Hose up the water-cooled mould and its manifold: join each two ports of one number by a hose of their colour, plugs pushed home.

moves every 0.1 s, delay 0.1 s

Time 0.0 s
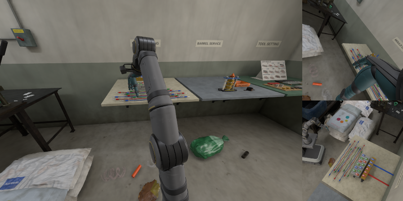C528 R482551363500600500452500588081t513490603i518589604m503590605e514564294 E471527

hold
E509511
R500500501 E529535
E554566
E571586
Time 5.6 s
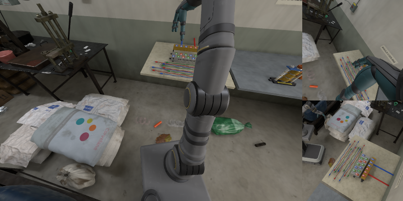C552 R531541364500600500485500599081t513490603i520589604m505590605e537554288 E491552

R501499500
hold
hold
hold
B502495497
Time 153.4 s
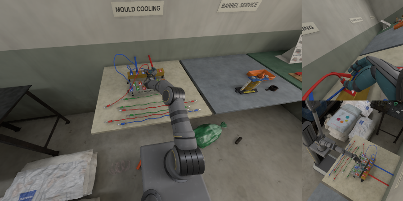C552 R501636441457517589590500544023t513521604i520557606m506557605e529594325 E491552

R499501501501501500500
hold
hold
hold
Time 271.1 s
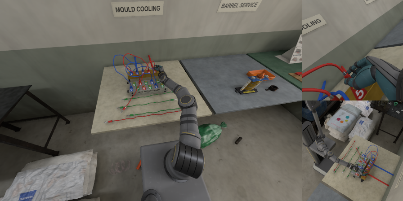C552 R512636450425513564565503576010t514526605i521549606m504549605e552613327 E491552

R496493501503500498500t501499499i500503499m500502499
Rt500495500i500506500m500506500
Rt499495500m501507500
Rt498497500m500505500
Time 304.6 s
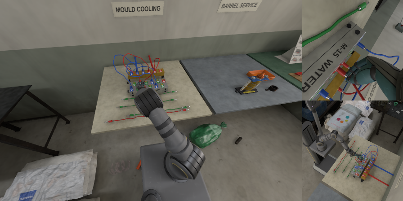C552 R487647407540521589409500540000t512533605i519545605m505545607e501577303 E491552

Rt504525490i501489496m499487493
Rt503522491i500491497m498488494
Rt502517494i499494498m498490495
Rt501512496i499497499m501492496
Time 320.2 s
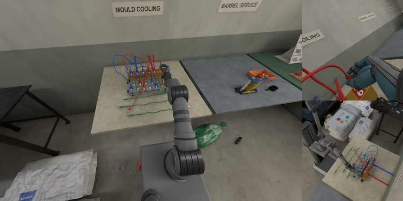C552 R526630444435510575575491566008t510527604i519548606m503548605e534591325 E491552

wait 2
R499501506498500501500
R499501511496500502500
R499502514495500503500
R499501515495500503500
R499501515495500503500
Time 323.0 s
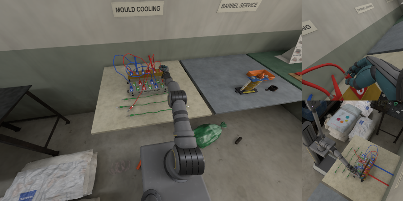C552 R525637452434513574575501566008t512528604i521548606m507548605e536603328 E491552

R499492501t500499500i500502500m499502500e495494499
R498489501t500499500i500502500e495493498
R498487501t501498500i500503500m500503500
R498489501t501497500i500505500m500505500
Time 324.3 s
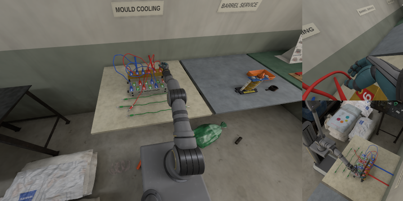C552 R524631452434513574575500566017t513524605i520554606m505554605e534599327 E491552

Rt500505500i500493500m500496501
Rt500505500i500494500m500496501
Rt500505500i500493499m500495500
Rt500506499i500493498m500494499
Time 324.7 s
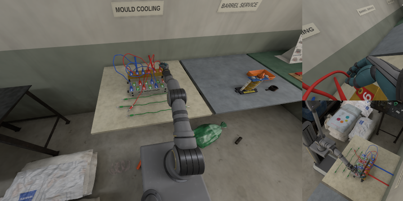C552 R524631452434513574575500566005t513530605i520546606m505549606e534599327 E491552

Rt500507499i500493498m500493499
Rt500511497i498494498m500495498
R499503501t502525489i495488495m499488493
R499505501t503529487i495486494m499486492
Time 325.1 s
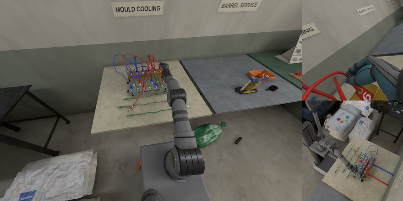C552 R525631452434513574575500566002t513530606i522544606m506547607e534599327 E491552

R499509501t502523491i497488495m499489494
R500514501t503524490i498486495m500487494
R500518501t503528487i496485494m503486493
R500520501t502531484i493484493m499484491
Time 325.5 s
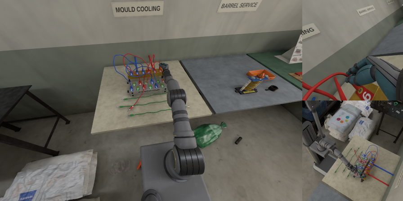C552 R524632452434512574575499566001t515532605i523544606m505547606e534600328 E491552

R499523501t502536481i491483492m499482489
R499526501t502539477i490482491m500481488
R499519501t503541474i491479489m498479487
hold
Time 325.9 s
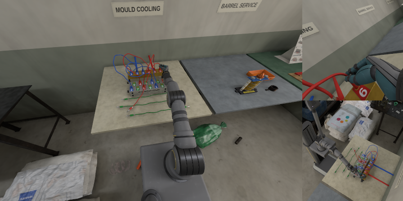C552 R525635453434511575575499566000t516533605i522544606m505547606e535603328 E491552

hold
Ri491478488
hold
hold
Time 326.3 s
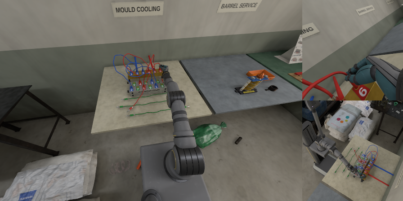C552 R525635453434511575575498566000t516534605i521544606m506547607e535604329 E491552

hold
R499511501
R499506501
R499502501
R499498501
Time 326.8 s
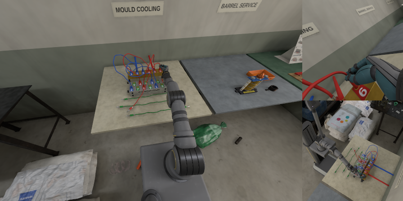C552 R525635452434512575575499566000t516534605i522543606m506547606e535603328 E491552

R499497501
R499497501i492480489
hold
R499498501
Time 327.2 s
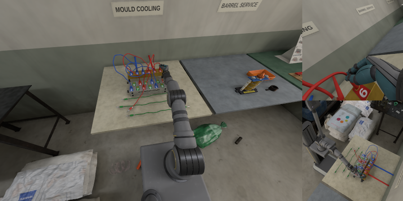C552 R525634452434513574575500566000t516534605i521542605m505547606e534601327 E491552

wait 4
R499497501
hold
hold
Rt503538476
R499498501t501528484i496487494m499486491
R499499501t499506496i499502499m500499497
R500500498t498490500i500512500m500508499
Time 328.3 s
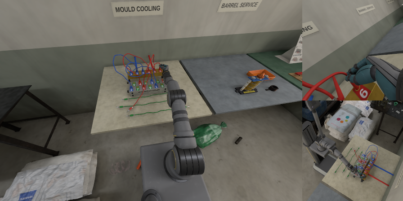C552 R524634452434514574575500566000t515534605i520542606m505547606e534601327 E491552

R506497486t497488500i503514500m500510499
R512494471t497486500i503517500m500510500
R514495453t499492500i501508500m500505500
R513496441499500500500t500498500i500502500m500501500
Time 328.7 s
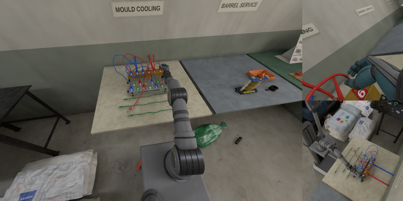C552 R526633448435513574575499566019t513524605i520555605m506556605e535595326 E491552

R512496433m500499500e500444470
R512496430i500498500e500451468
R511496430t500501500
R511497431i500499500
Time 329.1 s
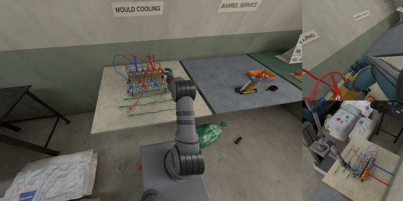C552 R531631427435513575575500566022t513522605i520557605m505557605e535576316 E491552

R507497432498499497500
R500498435497499493500
R489499447495498487500
R479501461494497482500
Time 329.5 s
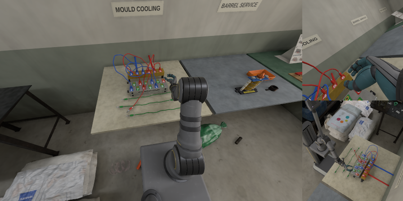C552 R534629403435516574575498566022t513522605i520556605m505556605e536563304 E491552

R472503474493496479500
R469504482493496477500
R468504485493495477500
R468504487493494477500
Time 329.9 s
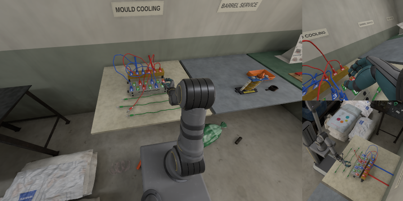C552 R526630392439536570571486569021t513522605i520556605m505556605e533557295 E491552

R469504487493493478500
R469504487493492478500
R470504488493491479500
R470504488494490479500
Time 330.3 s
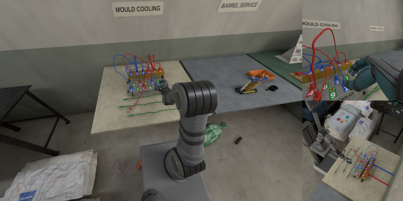C552 R516632387446557562560474575021t513522605i520556605m505556605e531554288 E491552

R471504489494489480500
R472505489494488480500
R472505489494487480500
R472506489495486481500
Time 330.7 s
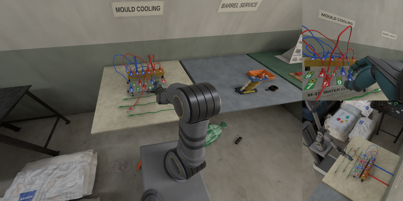C552 R506634382455573552543467584021t513522605i520556605m505556605e529553284 E491552

R473507489495485482500
R474508489495484483500
R474508490495483483500
R474509490495482484500
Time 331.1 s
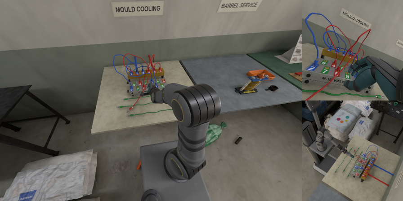C552 R497637377465585540520465592021t513522605i520556605m505556605e528552282 E491552

R475510490495482485500
R476511490495482486500
R476512489495481486500
R476512490495480487500
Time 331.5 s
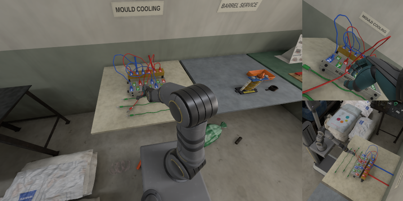C552 R489640373474592528494469595021t513522605i520556605m505556605e526552282 E491552

R477512490495479489500
R478513490496479490500
R478515490496478491500
R477515490495478492500
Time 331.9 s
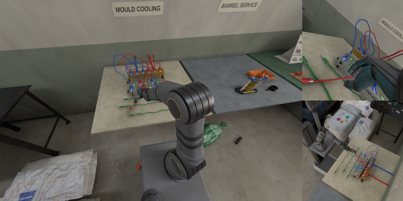C552 R481645369482597518467477592021t513522605i520556605m505556605e526553285 E491552

R478517490495477493500
R479516491495477495500
R479516491495477497500
R480516491495477498500
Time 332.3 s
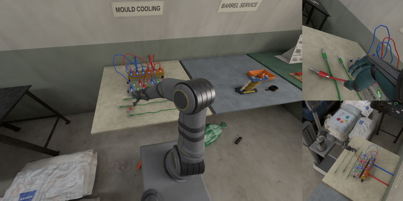C552 R474650365488599508442486580021t513522605i520556605m505556605e532557294 E491552

R480516491495477498500
R480515491495477498500
R482514492496479499500
R485511494496483499500
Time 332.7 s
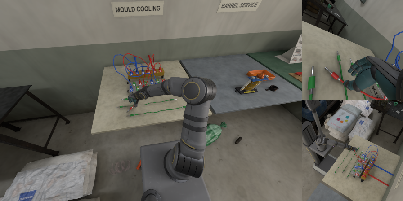C552 R467656361491600499422493562021t513522605i520556605m505556605e543566307 E491552

R491508496498489500500
hold
hold
hold
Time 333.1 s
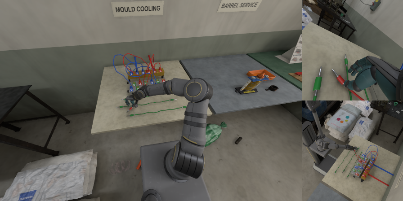C552 R464659359492600495413495549021t513522605i520556605m505556605e548574314 E491552

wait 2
R499501501
R500502501
hold
R500502501
hold
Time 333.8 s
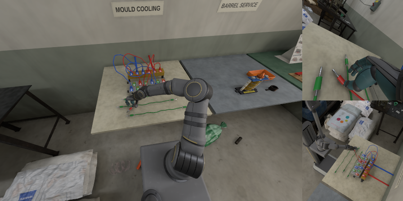C552 R464659359491600495413495549021t513522605i520556605m505556605e548574314 E491552

hold
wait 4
R497513500499498499500
R496525500499497499500
R496532500499497499500
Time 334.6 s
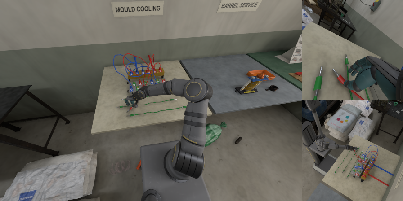C552 R464660359492600495413495549021t513522605i520556605m505556605e548575315 E491552

R498528500
R499518500
R500510501
hold
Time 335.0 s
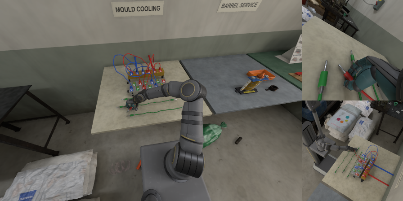C552 R463669359492600494412496547022t513522604i520556605m505556605e545579318 E491552

hold
R500504501t500502500i500498500m500498500
R499501500t500504500i500496500m500496500
Ri500496500m500496500
R499501500i500495500m500495500
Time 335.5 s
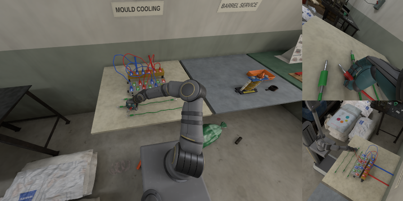C552 R463669359493600494412497547020t513523604i520554605m505555605e545579318 E491552

Rt500505500i500495500m500495500
R499503501i500495500m500495500
R499504501t500505500i500498500m500495500
R499507501t500500499i500501500m500495500
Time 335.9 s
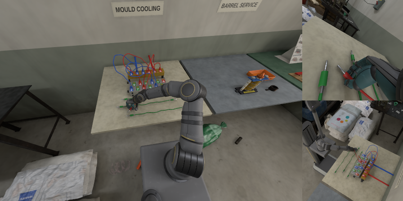C552 R463669359493600494412496547012t513525605i520550606m505549605e545579318 E491552

R500508501t500503500i499498500m500499500
R500510500t500508498i499496499m500499499
Rt500512497i499494498m499497498
R500510500t501514496i499494498m499496498
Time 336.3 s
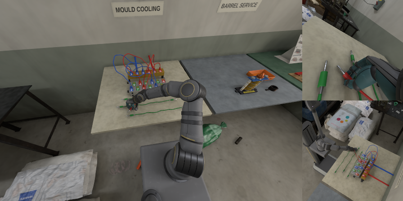C552 R463669360493600494412496547011t513524605i520549606m506547605e545579319 E491552

hold
Rm500496498
hold
Rt501512497
R499511501t500510498i499496499m500497499
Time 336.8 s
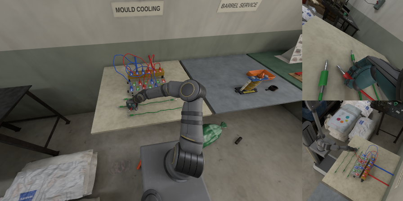C552 R463669359493600494412497547010t513525604i520548605m505547605e545579319 E491552

R499512501t500509498m500498499
Rt500508498i499497499
Ri500497499
Rt500508499m500499500
Rt500507499i500498499
hold
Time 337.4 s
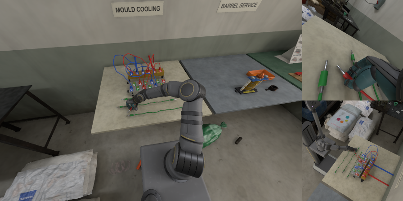C552 R463669360493600494412497547010t513524604i520548606m505547605e545579319 E491552

hold
R500510500t500513497i499495498m500497498
R500508500t501521494i498491497m499493497
R499507500t502526490i498488495m499490495
